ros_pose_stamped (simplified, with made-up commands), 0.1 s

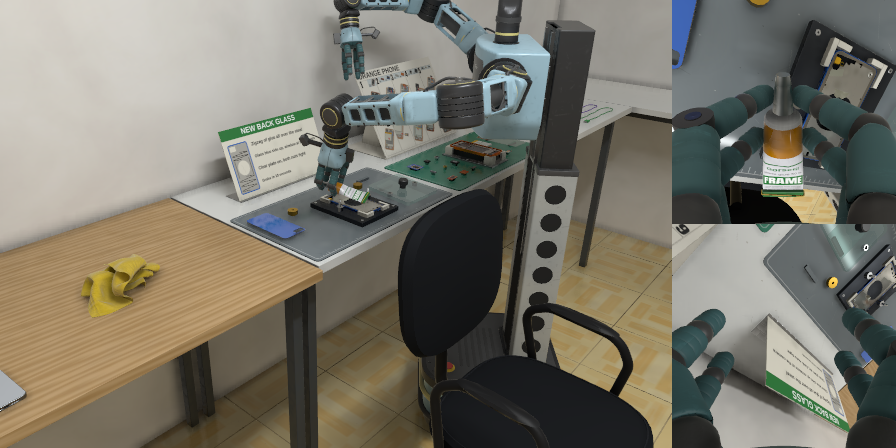R 473 -198 289, -13 33 -94, -21 91 35, 82, tips 19 -49 131, 19 49 131, -19 49 131, -19 -49 131. L 488 269 102, 13 -31 -94, -25 -93 27, 10, tips 19 12 130, 19 -14 130, -19 -22 130, -19 21 130. Base. Camera 301 1733 685, 11 -90 -43, -99 -12 0
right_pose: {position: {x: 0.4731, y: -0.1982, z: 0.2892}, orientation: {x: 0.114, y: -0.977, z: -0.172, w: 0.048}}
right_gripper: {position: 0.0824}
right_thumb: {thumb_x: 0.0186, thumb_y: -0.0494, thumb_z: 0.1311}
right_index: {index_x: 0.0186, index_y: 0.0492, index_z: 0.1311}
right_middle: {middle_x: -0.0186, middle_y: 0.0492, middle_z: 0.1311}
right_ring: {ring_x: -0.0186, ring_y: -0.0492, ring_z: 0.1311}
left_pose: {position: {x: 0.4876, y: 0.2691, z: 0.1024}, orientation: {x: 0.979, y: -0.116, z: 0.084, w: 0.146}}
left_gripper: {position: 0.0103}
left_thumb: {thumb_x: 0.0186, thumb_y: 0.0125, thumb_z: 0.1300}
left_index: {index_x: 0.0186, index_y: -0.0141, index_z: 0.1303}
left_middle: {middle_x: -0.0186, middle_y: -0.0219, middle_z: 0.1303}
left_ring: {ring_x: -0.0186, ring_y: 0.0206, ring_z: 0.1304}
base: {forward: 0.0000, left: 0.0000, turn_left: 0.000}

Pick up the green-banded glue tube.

right_pose: {position: {x: 0.4655, y: -0.1800, z: 0.2694}, orientation: {x: 0.142, y: -0.964, z: -0.218, w: 0.058}}
right_gripper: {position: 0.0734}
right_thumb: {thumb_x: 0.0186, thumb_y: -0.0443, thumb_z: 0.1311}
right_index: {index_x: 0.0186, index_y: 0.0442, index_z: 0.1311}
right_middle: {middle_x: -0.0186, middle_y: 0.0442, middle_z: 0.1311}
right_ring: {ring_x: -0.0186, ring_y: -0.0442, ring_z: 0.1311}
left_pose: {position: {x: 0.4812, y: 0.2072, z: 0.1091}, orientation: {x: 0.974, y: -0.041, z: 0.090, w: 0.202}}
left_gripper: {position: 0.0000}
left_thumb: {thumb_x: 0.0186, thumb_y: 0.0034, thumb_z: 0.1263}
left_index: {index_x: 0.0186, index_y: 0.0015, index_z: 0.1234}
left_middle: {middle_x: -0.0186, middle_y: -0.0070, middle_z: 0.1253}
left_ring: {ring_x: -0.0186, ring_y: 0.0053, ring_z: 0.1250}
base: {forward: 0.0001, left: 0.0001, turn_left: 0.000}
